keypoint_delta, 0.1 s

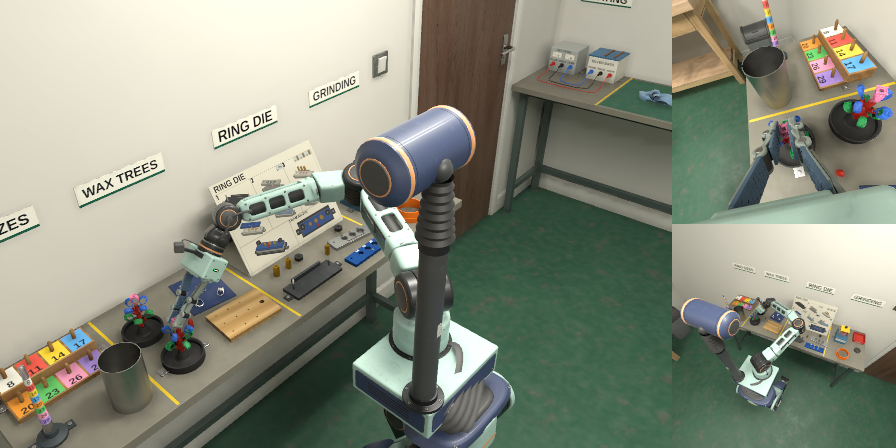R -427 997 1104, -47 73 -50, -73 0 68, 14. Base. Camera 1135, -2 55 83, 100 3 0

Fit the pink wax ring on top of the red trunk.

R500499500529501473471501527 B500500500
